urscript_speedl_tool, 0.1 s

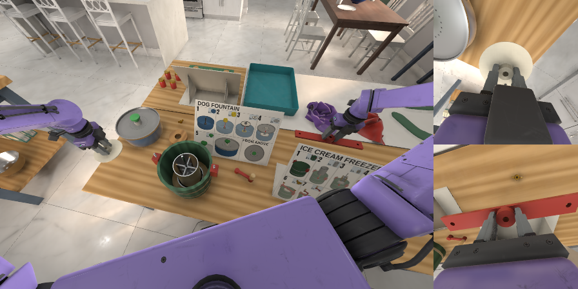R 523 543 387, -1 100 0, 97 1 -25, 40. L -477 534 318, -1 100 1, 15 1 -99, 31. Base. Head -16 58. Camera 738, 0 84 54, 100 0 0

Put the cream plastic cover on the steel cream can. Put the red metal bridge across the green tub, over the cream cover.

speedl(in_tool([0.043, 0.021, -0.177, 0.00, 0.00, 0.00]), a=5) # right
rq_move(175) # right
speedl(in_tool([0.213, 0.018, -0.095, 0.00, 0.00, 0.00]), a=5) # left
rq_move(197) # left
set_base([0.000, 0.000, 0.00])
set_head([0.00, 0.00])
